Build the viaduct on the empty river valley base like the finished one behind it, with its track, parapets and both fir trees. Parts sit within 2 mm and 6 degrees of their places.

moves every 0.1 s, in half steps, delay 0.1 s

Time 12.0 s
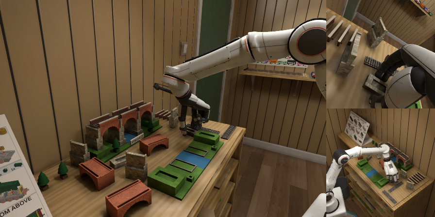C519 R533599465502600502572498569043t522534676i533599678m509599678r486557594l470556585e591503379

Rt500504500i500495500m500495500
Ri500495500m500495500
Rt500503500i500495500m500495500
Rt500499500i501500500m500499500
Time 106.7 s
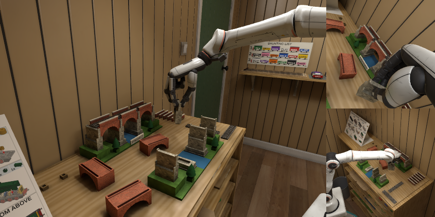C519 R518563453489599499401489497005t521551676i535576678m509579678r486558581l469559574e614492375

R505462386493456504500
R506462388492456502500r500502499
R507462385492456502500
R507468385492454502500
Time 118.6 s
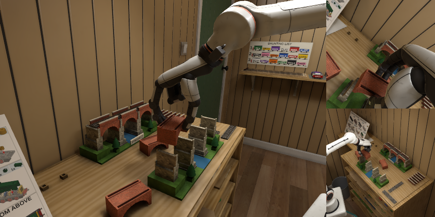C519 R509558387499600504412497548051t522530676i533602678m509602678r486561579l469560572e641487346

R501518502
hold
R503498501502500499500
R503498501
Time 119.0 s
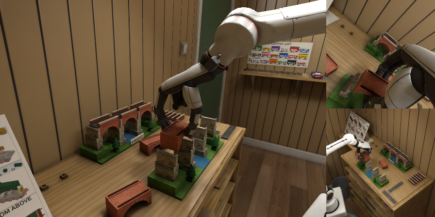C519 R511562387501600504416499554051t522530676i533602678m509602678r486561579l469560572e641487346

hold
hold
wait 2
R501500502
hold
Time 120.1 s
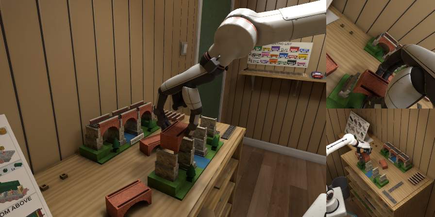C519 R511563387502600505416499555051t522530676i533602678m509602678r486561579l469560572e640487346

R502508499
R502504499
hold
R503500501497500502500
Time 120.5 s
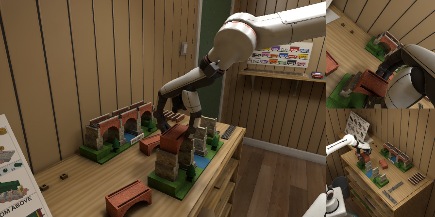C519 R511565387502600505416499555051t522530676i533602678m509602678r486561579l469560572e640487347

R504502502493502504500
R503504505495500503500
R503504505497500502500
R504502502
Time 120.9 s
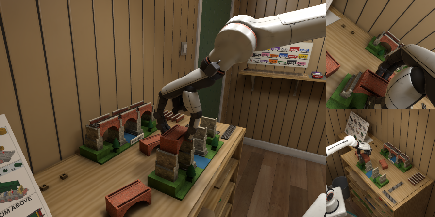C519 R511566387500600502416499555051t522530676i533602678m509602678r486561579l469560572e640487346

hold
hold
hold
R501502502497500499500
R501508502496500498500
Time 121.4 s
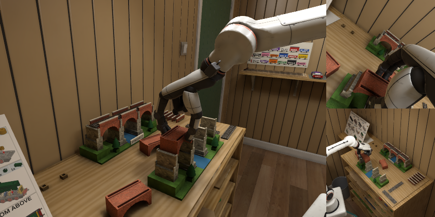C519 R511566387500600501416499555051t522530676i533602678m509602678r486561579l469560572e641487346

R499510503497500495500
R499510503497500495500
R501514502497500495500
R502518503498500497500
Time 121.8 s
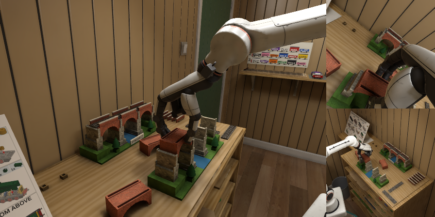C519 R510569387503600498416503555051t522530676i533602678m509602678r486561579l469560572e638486347

R501514502
R501510502
R501504502
R501502502
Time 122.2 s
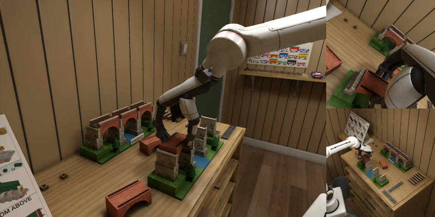C519 R510572388504600497417505555051t522530676i533602678m509602678r486561579l469560572e636486347

R503500501503500505500
R506504499505500509500
R507506496504500507500
R507510496502500503500
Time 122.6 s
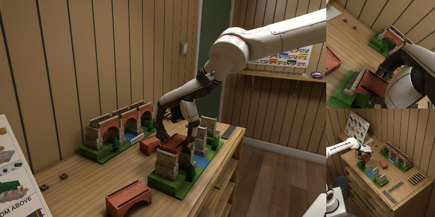C519 R510573388501600499416501555051t522529676i533602678m509602678r486561579l469560572e638486347

R504510500
R504510500
hold
hold
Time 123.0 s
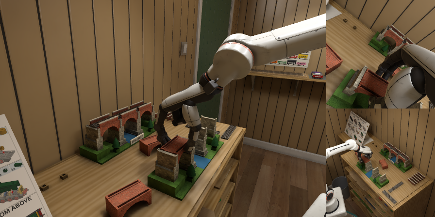C519 R511576387500600500416500555051t522530676i533602678m509602678r486561579l469560572e639486347

hold
Rt500506499i500497499m499497499
Rt500499500i500499500m500499500
Ri500501500m500501500
Rt500499500i500502500m500502500
Rt500498500i500502500m500503500
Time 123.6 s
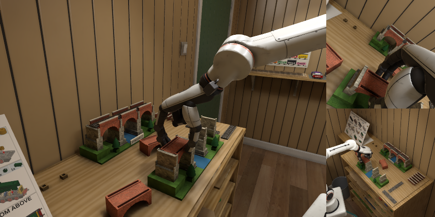C519 R511576387500600500416500555055t522528676i534604678m509604678r486561579l469560572e639486347

Rt500497500i500503500m500503500
R501500502t500493500i500507500m500507500r500498505l501498505
Rt500495500l500498504
Rt500497500m500504500r500497510l501497508
Rl500499504
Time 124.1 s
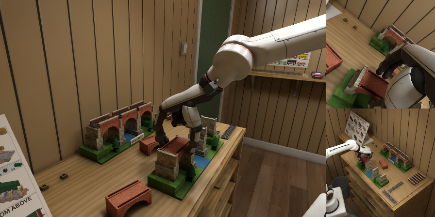C519 R511576387500600500416500555068t521522676i534611678m509611678r486559584l469558576e638486347

R503492501r500500505
R503480501r500500503l500500502
R499460498501502502500r500500503l501500502
R493440492501508502500l501500502
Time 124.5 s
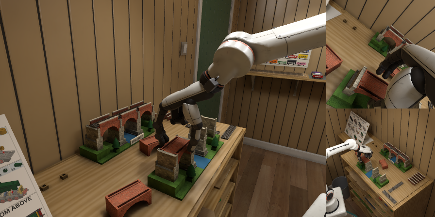C519 R511573387500600500417500555068t521522676i534611678m509611678r486558591l469557580e639486347

R474450471500512500500r500500502l501500502
R445484442500514500500l500500502
R426518420499516498500
R421534416500516500500l500499502
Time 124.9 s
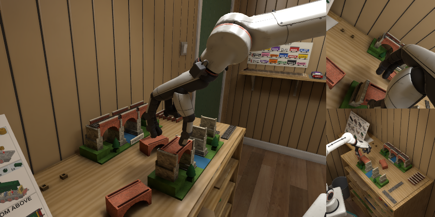C519 R503566378499600501422499563068t521522676i534611678m509611678r486558593l469557583e636486348

R422540418500514500500
R428540419498512501500
R435546429499512503500
R454552448499512503500
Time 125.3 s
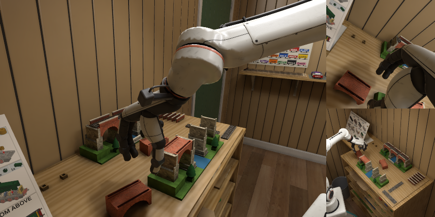C519 R485575360500600501430499571068t521522676i534611678m509611678r486558593l469556584e616488348

R474548471498508501500
R491536489498504501500
R501522497
hold
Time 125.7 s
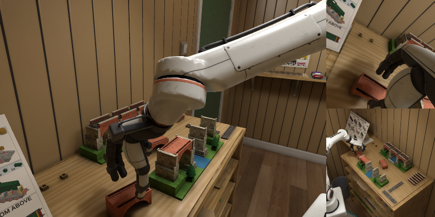C519 R480585354500600501434499575068t521522676i534611678m509611678r486558593l469556584e604491345

hold
hold
hold
R501506502
R499516503501500502500
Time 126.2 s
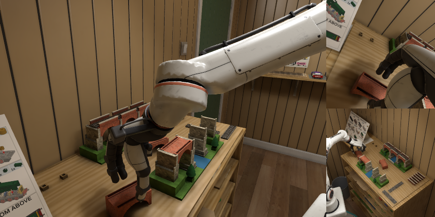C519 R480586354499600500434499575068t521522676i534611678m509611678r486558593l469556584e605491345

R501526502
R503526501
R503520501
R503514501
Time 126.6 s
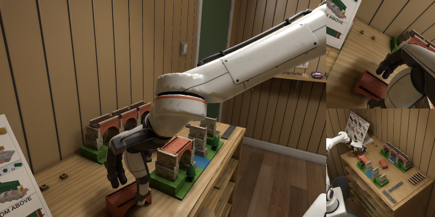C519 R480591355499600501434498575068t521522676i534611678m509611678r486558593l469556584e603491345

hold
hold
hold
hold
Rt500503500i500497500m500497500
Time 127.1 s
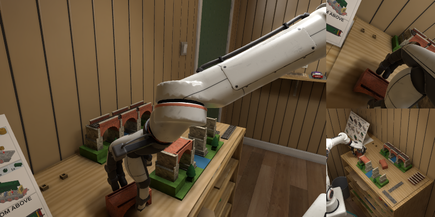C519 R480593355499600501434498575068t521522676i534611678m509611678r486558593l469556584e602491345

Rt500505500i500495500m500495500
Ri500495500m500495500
Rt500504500i500495500m500495500
Rt500504500i500495500m500495500
Ri500495500m500495500
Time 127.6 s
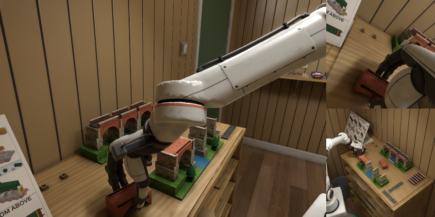C519 R480593355499600501434498575058t522526676i534606678m509606678r486558593l469556584e602491345

Rt500503500i500495500m500495500
Rt500501500i500499500m500499500
Rt500507499i500498499m500498499r500500498l501500498
Rt501512498i499496499m500496498r500500496l501501496
R501498502t501513498i499495499m500495498
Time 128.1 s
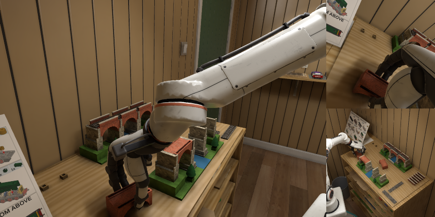C519 R480593355499600501434498575054t522528677i534602678m509602678r486558593l470556584e602491345

R501486502t501513498i499493499m500493498r500500496l501501496
R503470501r500500496l501501497
R502444499500498500500r500500496l501501497
R503420501500494500500r499501496l500501497
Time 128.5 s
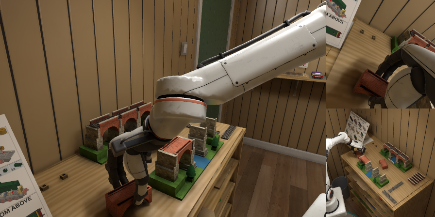C519 R480590355499600501434498575051t522529676i533602678m509602678r486558588l470557579e603491345

R503396505502492499500
R510388510501492497500r499501496l500501497
R528400532501490497500
R549418557502488499500r500501496l500501497
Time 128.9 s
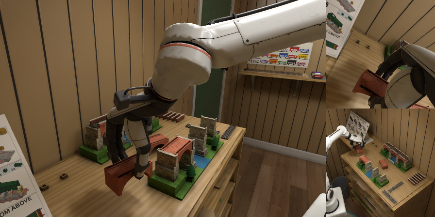C519 R480570356499600502430498572051t522529676i533602678m509602678r486558584l470558576e610489346

R566450577502488499500
R575474589501490497500
R576492590501492497500r500502499l500500499
R576498590502492499500
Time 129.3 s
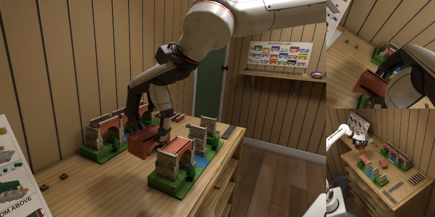C519 R494558371500600502424499565051t522529676i533602678m509602678r486559580l469559573e625486349

R579500593502492499500
R579502593502492499500
R576502590503492498500
R575502589503494498500
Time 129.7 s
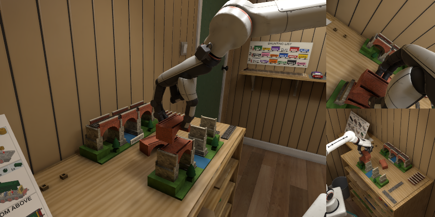C519 R510558392500600503420499560051t522529676i533602678m509602678r486560580l469559572e639487346

R568502581503494498500
R556508565503494498500
R533516536
R511522512
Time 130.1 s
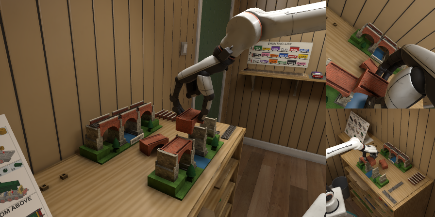C519 R524559409501600504417498555051t522529676i533602678m509602678r486560580l469559572e644487341

R503514501501500497500
hold
hold
hold
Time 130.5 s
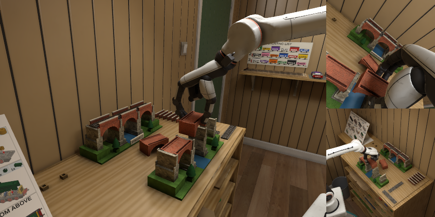C519 R526563411502600504416499555051t522529676i533602678m509602678r486560580l469559572e644487341

R500504500500498500500
R500508500
R500510500500498500500
R502508499
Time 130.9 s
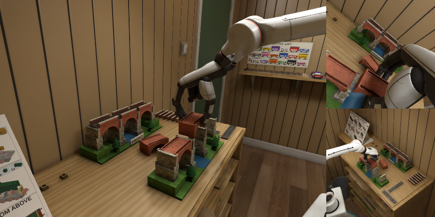C519 R526564410502600504416499554051t522529676i533602678m509602678r486560580l469559572e644487342

R502504499
R500500500499500503500
R501500502498500504500
R505502504493500504500
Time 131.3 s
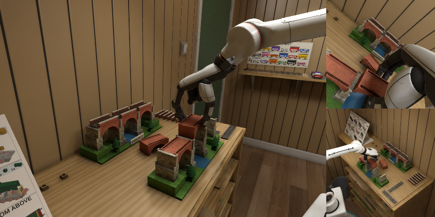C519 R525565410501600504416499554051t522529676i533602678m509602678r486560580l469559572e643487342

R505504504493500504500
R505504504
R503502501498500501500
hold
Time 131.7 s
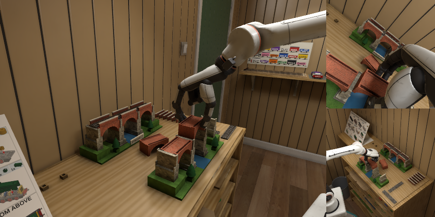C519 R526566411499600501416499554051t522529676i533602678m509602678r486560580l469559572e643487341

hold
R503498501
hold
R501502502499500498500
R501508502498500497500
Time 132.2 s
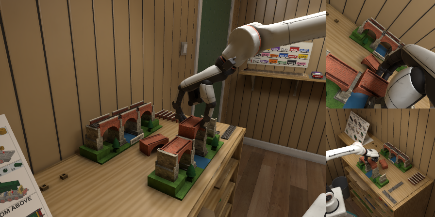C519 R526566411499600500416499554051t522529676i533602678m509602678r486560580l469559572e643487341

R501512502497500495500
R499510503497500495500
R498514501498500497500
R498518501496500498500
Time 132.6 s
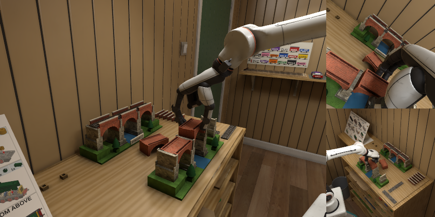C519 R526569411503600498416503554051t522529676i533602678m509602678r486560580l469559572e640487343

R501514502
R501508502
R501504502
hold
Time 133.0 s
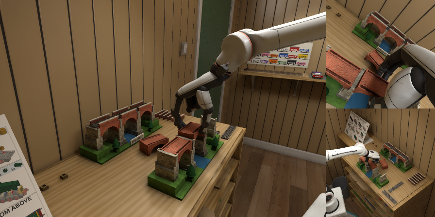C519 R525573411504600496416505554051t522529676i533602678m509602678r486560580l469559572e639487344

R502502499505500504500
R505504497507500508500
R507508496504500507500
R506510499503500505500
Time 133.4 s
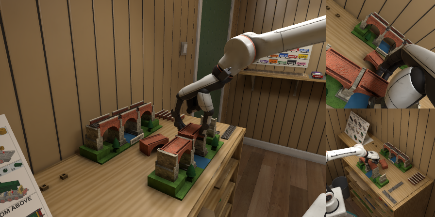C519 R525574411500600499416500554051t522529676i533602678m509602678r486560580l469559572e640487343

R504510500
R503510498
hold
hold
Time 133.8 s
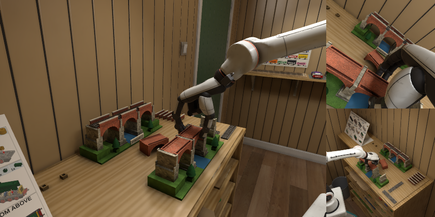C519 R526576411499600500416499554051t522529676i533602678m509602678r486560580l469559572e641487342

hold
Rt500510498i500495499m499496499
Rt500503500i500498500m500498500
Rt500499500i500501500m500501500
Rt500499500i500501500
R503500501t500498500i500502500m500502500
Rt500498500i500502500m500502500
Rt500494500i500507500m500507500r500499502l500499502
Rt500495500i500507500m500507500r500496504
Rr500498508l501497507
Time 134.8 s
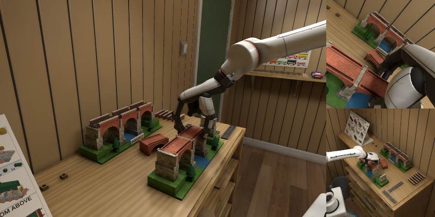C519 R526576411499600500416499554059t521525677i534606678m509606678r486560580l468559572e641487342

Rr500499506l501499504
R500496500r500500504l501498508
R500488500r500500503l501499506
R501476502r500500503
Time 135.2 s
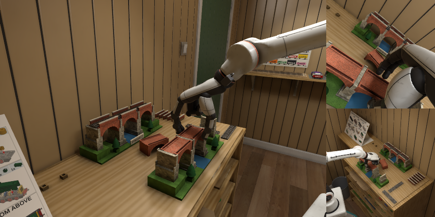C519 R526576411499600500416499554068t521522677i534611678m509611678r486558587l469557579e641487342

R492460507500506500500r500500503
R476452514500512500500r500500503l501500501
R444464530500514500500r500500503
R416486546500518500500
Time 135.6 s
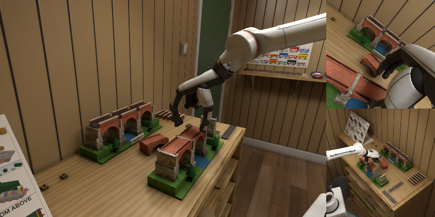C519 R523568412499600500418499557068t521521677i534611678m509611678r486557591l470555584e640487343

R402500555500520500500r500500502
R403510552501518502500
R416532546501520502500
R430554538503522501500
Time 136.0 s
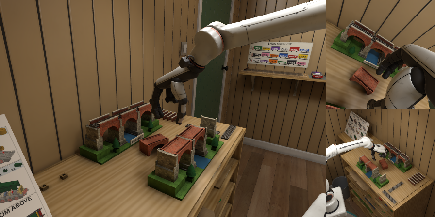C519 R503567423500600499427500568068t521521677i534611678m509611678r486557594l470555584e621487355

R461568520504518502500
R490568506503514505500
R503552498502508503500
R505530497
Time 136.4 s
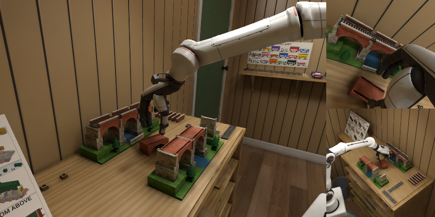C519 R493581428500600500437500578068t521521677i534611678m509611678r486557594l470555584e608490361

R503514498
R504502500
hold
hold
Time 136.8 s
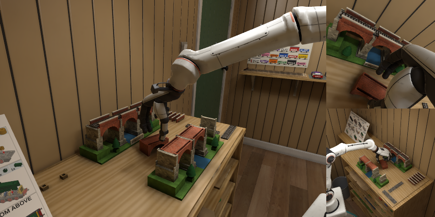C519 R493586428499600500438499578068t521521677i534611678m509611678r486557594l470555584e607491361

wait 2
R503506501
R503516501
R503524501501502502500
R503526501
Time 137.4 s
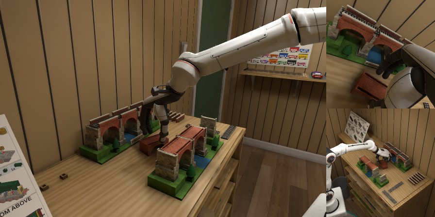C519 R493588428499600501438499578068t521521677i534611678m509611678r486557594l470555584e607491361

R502522499
R502512499
R502504499
hold
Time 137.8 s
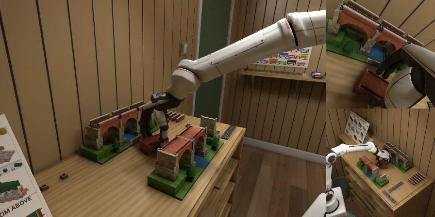C519 R493593428498600501439498579068t521521677i534611678m509611678r486557594l470555584e605491362

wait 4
R504496500
hold
hold
hold
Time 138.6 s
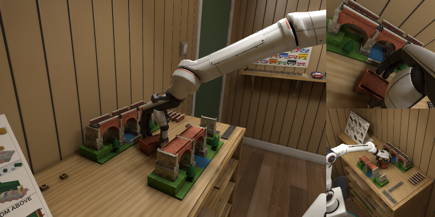C519 R493593428498600501439498579068t521521677i534611678m509611678r486557594l470555584e605491362

Rt500505500i500495500m500495500
hold
Rt500505500i500495500m500495500
Rt500504500i500494500m500495500
Rt500504500i500494500m500495500
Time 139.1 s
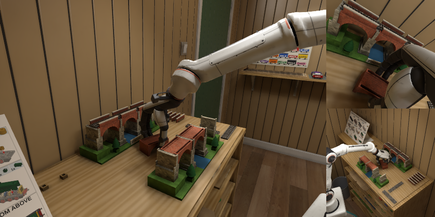C519 R493593428498600501439498579058t522526677i534606678m509606678r486557594l470555584e605491362

Rt500504500i500494500m500495500
Rt500499500i500499500m500499500
Rt500505499i500498499m500498499r500500499
Rt500510499i499496499m499496499r500500496l500500497
Rt501514498i499494499m499495498l501500496
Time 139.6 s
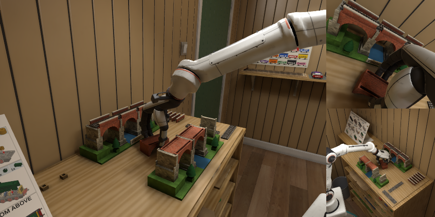C519 R493593428498600501439498579053t521528677i534602678m509602678r486557593l470555584e605491362

R502492499r500500496
R502482499500498500500t501513498i500492499m500493498r499500496l501501496
R503460501500496500500r499500496
R504436502500494500500r500501496l500501497
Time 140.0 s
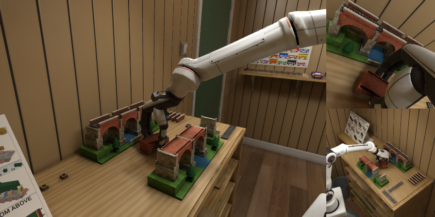C519 R493590428499600501438498578051t521529677i534601678m509602678r486557588l470556579e606491362

R520420502498490501500r500501496l500501497
R544414504497486502500
R572416509498484504500r500501496l500501497
R592430511498484501500
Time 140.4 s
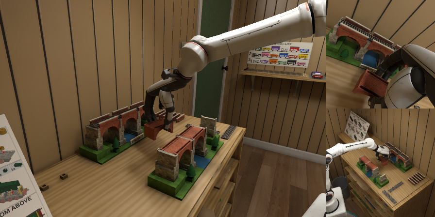C519 R499574429497600500431498573051t521529677i534601678m509602678r486558584l470557576e613489359

R604446511498484501500r500501497l500501497
R609454513497486499500r499502498l500501498
R610458515497486499500
R608460514496486500500
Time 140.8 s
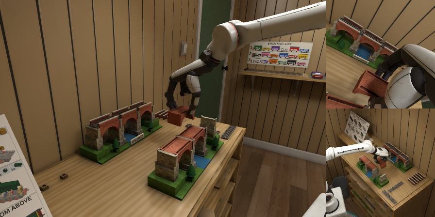C519 R521562432496600499423497564051t521529677i534601678m509602678r486560580l469559573e630486350

R597474511496486500500
R574500508497486499500
R548520507498490497500
R521526504498496497500
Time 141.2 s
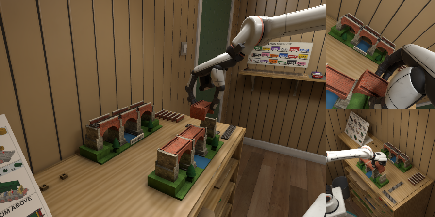C519 R540559434495600497417497556051t521529677i534601678m509602678r486560580l469559572e638487341

R505520501
R502510499
hold
hold
